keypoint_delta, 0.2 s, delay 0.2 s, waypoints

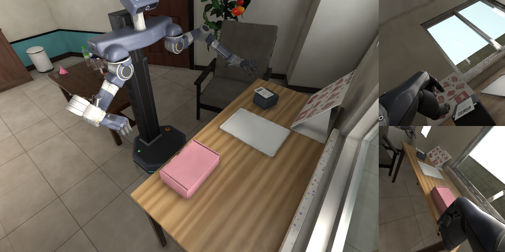R -309 658 626, 17 98 0, 98 -17 -1, 0, tips 21 45 80, 17 48 124, 6 44 74, -10 40 66, -22 39 60. L 428 685 1200, 46 50 -73, -26 87 43, 17, tips 15 -24 124, 15 -69 126, 6 -43 75, -10 -40 66, -22 -39 60. Base. Camera 1621, -2 70 71, 100 2 0

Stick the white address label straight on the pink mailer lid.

R500500500499500499499501499t500500500i500501500m500500500r500500500l500500500 L505534486501496499498504502t500499499i500500500m500500500r500500500l500500500 B500500500
